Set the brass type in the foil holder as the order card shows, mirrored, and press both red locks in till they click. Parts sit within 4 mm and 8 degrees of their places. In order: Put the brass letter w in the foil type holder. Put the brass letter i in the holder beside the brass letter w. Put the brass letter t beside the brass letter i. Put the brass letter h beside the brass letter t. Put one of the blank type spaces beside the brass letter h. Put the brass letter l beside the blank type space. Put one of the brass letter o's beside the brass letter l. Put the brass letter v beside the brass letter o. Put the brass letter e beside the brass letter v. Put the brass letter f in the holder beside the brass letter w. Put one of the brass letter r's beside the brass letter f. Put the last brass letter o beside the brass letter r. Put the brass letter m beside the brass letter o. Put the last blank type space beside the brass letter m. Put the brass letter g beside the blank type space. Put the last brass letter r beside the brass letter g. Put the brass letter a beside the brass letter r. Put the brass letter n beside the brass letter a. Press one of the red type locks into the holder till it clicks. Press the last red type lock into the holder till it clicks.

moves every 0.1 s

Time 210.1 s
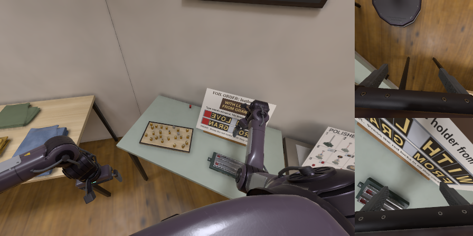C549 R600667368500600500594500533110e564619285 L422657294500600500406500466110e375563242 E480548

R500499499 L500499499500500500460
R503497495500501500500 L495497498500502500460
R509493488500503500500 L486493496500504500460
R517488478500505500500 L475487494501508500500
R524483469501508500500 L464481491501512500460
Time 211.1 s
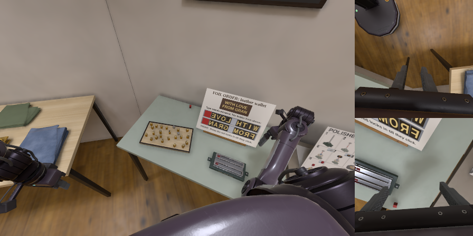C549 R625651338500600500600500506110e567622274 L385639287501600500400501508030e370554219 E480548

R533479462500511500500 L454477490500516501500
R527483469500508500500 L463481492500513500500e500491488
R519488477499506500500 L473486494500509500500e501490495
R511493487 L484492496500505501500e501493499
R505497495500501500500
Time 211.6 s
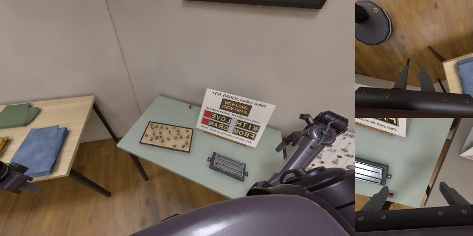C549 R636644326500600500600500494110e571622272 L369632285500600500403500526024e370550213 E480548

hold
hold
hold
hold
L500499498
R501499498 L500498498
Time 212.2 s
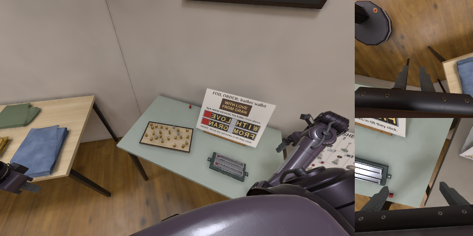C549 R636644326500600500600500494110e571622272 L369632284500600500403500525024e370550212 E480548

hold
L501499498
hold
hold
B500500499
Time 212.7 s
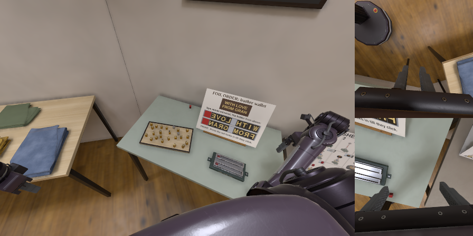C549 R636644326500600500600500494110e571622272 L369632284500600500403500525024e370550212 E480548

B501498494
B502496484
B503494473
B504491462
B505488453
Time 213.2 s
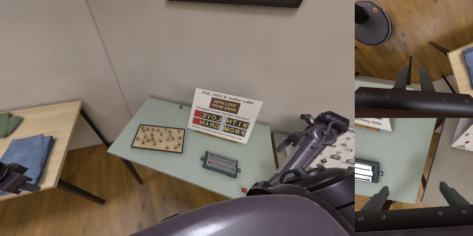C549 R636644326500600500600500494110e571622273 L370632284500600500403500525024e370550210 E480548

B506486445
R502501499 B507485438
B508484432
L501499499 B508482427
B508481423
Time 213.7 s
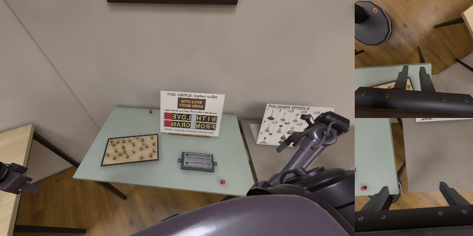C549 R636644326500600500600500494110e569622273 L370632284500600500403500525024e370550207 E480548

B508481422
B508481422
B508481424
B508482426
B507483431
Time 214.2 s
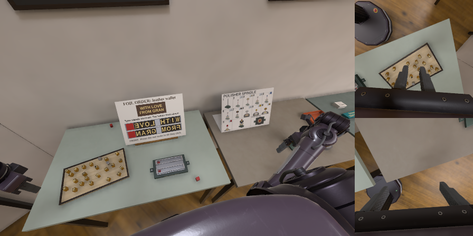C549 R636644325500600500600500494110e569622272 L369632284500600500403500525024e369550207 E480548

B507484437
B506486444
B505488452
B504491461
B504493471
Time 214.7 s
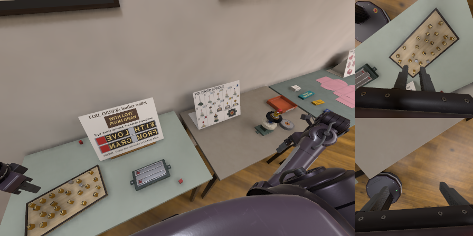C549 R636645325499600500600501494110e570622272 L369631284500600500403500525024e369550210 E480548

B503496481
hold
hold
hold
hold
